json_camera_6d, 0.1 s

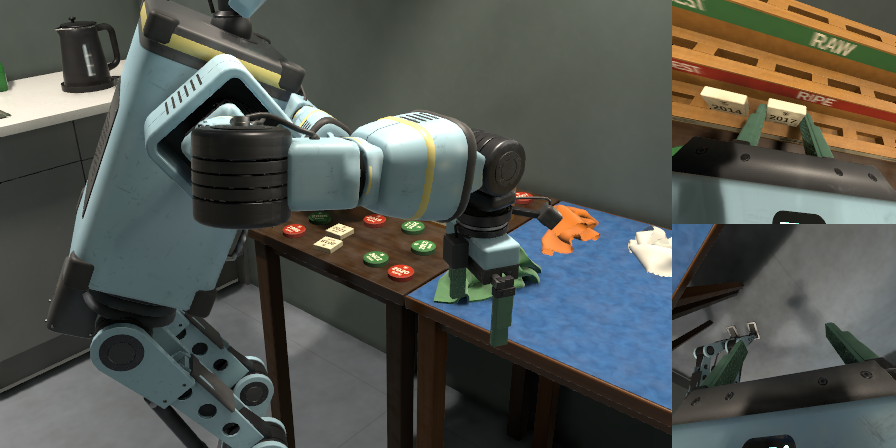R 186 115 894, 4 91 42, 27 39 -88, 110. L 141 -87 1684, 61 25 75, 71 25 -66, 47. Base. Camera 1442, -4 -91 -42
{"right": {"position": [0.186, 0.115, 0.894], "rotation": [0.963, -0.146, 0.227, 0.267, 0.393, -0.880], "gripper": 0.110}, "left": {"position": [0.141, -0.087, 1.684], "rotation": [0.355, -0.935, 0.031, 0.711, 0.248, -0.658], "gripper": 0.047}, "base": [0.000, 0.000, 0.000]}

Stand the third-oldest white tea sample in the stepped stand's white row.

{"right": {"position": [0.185, 0.115, 0.893], "rotation": [0.963, -0.146, 0.228, 0.268, 0.393, -0.880], "gripper": 0.110}, "left": {"position": [0.141, -0.083, 1.683], "rotation": [0.337, -0.942, -0.012, 0.715, 0.264, -0.647], "gripper": 0.036}, "base": [0.000, 0.000, 0.000]}
